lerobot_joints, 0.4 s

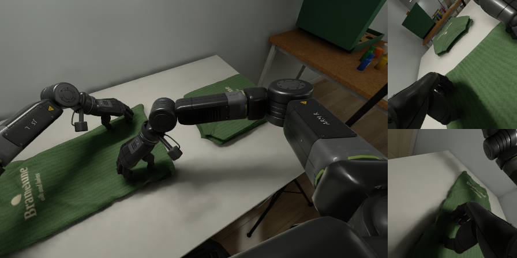R joints 75 27 -92 101 91 -49 -33, 384 36 24, 3 3 -100, -17 98 2, 43, tips 15 18 124, 21 76 125, 4 76 125, -13 77 122, -28 79 109. L joints 70 25 -72 64 -87 57 126, 592 74 24, 12 0 -99, -17 98 -2, 44, tips 15 -17 124, 21 -76 125, 4 -76 125, -13 -77 121, -28 -79 109. Torso joints 274. Base. Head -20 49. Camera 94 -27 557, 57 -23 -79, -34 -94 2
{"right_j1.pos": 75.2, "right_j2.pos": 26.9, "right_j3.pos": -91.7, "right_j4.pos": 100.6, "right_j5.pos": 90.7, "right_j6.pos": -48.9, "right_j7.pos": -33.5, "right_grip.pos": 45, "right_thumb_x.pos": 15.0, "right_thumb_y.pos": 17.6, "right_thumb_z.pos": 124.1, "right_index_x.pos": 20.9, "right_index_y.pos": 76.2, "right_index_z.pos": 125.3, "right_middle_x.pos": 4.1, "right_middle_y.pos": 75.8, "right_middle_z.pos": 125.1, "right_ring_x.pos": -12.7, "right_ring_y.pos": 76.5, "right_ring_z.pos": 121.6, "right_little_x.pos": -28.0, "right_little_y.pos": 78.7, "right_little_z.pos": 109.1, "left_j1.pos": 70.1, "left_j2.pos": 24.7, "left_j3.pos": -71.9, "left_j4.pos": 64.0, "left_j5.pos": -87.2, "left_j6.pos": 57.2, "left_j7.pos": 126.4, "left_grip.pos": 46, "left_thumb_x.pos": 15.1, "left_thumb_y.pos": -17.2, "left_thumb_z.pos": 124.0, "left_index_x.pos": 21.1, "left_index_y.pos": -76.2, "left_index_z.pos": 125.3, "left_middle_x.pos": 4.1, "left_middle_y.pos": -76.0, "left_middle_z.pos": 125.3, "left_ring_x.pos": -12.5, "left_ring_y.pos": -77.1, "left_ring_z.pos": 121.3, "left_little_x.pos": -28.0, "left_little_y.pos": -78.7, "left_little_z.pos": 109.2, "t1.pos": 274.2, "forward.pos": 0.0, "left.pos": 0.0, "turn_left.pos": 0.0, "pan.pos": -20.2, "tilt.pos": 48.8}

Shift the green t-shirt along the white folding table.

{"right_j1.pos": 74.5, "right_j2.pos": 26.7, "right_j3.pos": -91.9, "right_j4.pos": 99.8, "right_j5.pos": 90.4, "right_j6.pos": -48.5, "right_j7.pos": -34.1, "right_grip.pos": 46, "right_thumb_x.pos": 15.1, "right_thumb_y.pos": 17.3, "right_thumb_z.pos": 124.2, "right_index_x.pos": 20.8, "right_index_y.pos": 76.8, "right_index_z.pos": 125.3, "right_middle_x.pos": 4.1, "right_middle_y.pos": 75.4, "right_middle_z.pos": 125.1, "right_ring_x.pos": -12.7, "right_ring_y.pos": 76.4, "right_ring_z.pos": 121.6, "right_little_x.pos": -28.0, "right_little_y.pos": 78.6, "right_little_z.pos": 109.1, "left_j1.pos": 69.6, "left_j2.pos": 24.2, "left_j3.pos": -72.0, "left_j4.pos": 62.9, "left_j5.pos": -87.2, "left_j6.pos": 56.8, "left_j7.pos": 125.5, "left_grip.pos": 46, "left_thumb_x.pos": 15.2, "left_thumb_y.pos": -17.0, "left_thumb_z.pos": 124.1, "left_index_x.pos": 20.8, "left_index_y.pos": -76.8, "left_index_z.pos": 125.3, "left_middle_x.pos": 4.0, "left_middle_y.pos": -76.0, "left_middle_z.pos": 125.3, "left_ring_x.pos": -12.5, "left_ring_y.pos": -76.9, "left_ring_z.pos": 121.3, "left_little_x.pos": -27.9, "left_little_y.pos": -78.5, "left_little_z.pos": 109.2, "t1.pos": 274.1, "forward.pos": 0.0, "left.pos": 0.0, "turn_left.pos": 0.0, "pan.pos": -20.1, "tilt.pos": 48.8}
